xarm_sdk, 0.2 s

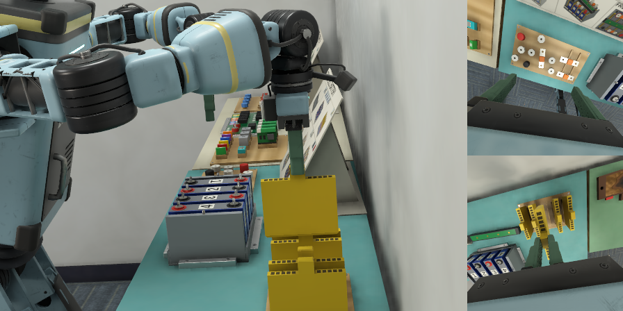R 529 -361 247, 0 1 -100, -10 -99 -1, 13. L 375 333 205, 0 1 -100, 0 -100 -1, 110. Base. Camera 440 -1474 572, -1 97 -26, 100 -1 -9
right.set_servo_cartesian([528.7, -360.9, 247.4, -179.6, -0.1, -5.9])
right.set_gripper_position(103)
left.set_servo_cartesian([375.3, 333.0, 205.0, -179.7, 0.1, -0.1])
left.set_gripper_position(850)
base.move(0.0, 0.0, 0.0)

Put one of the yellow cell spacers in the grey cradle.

right.set_servo_cartesian([503.7, -326.5, 269.4, -180.0, 0.3, -6.3])
right.set_gripper_position(69)
left.set_servo_cartesian([375.3, 333.3, 204.6, -179.7, 0.1, -0.1])
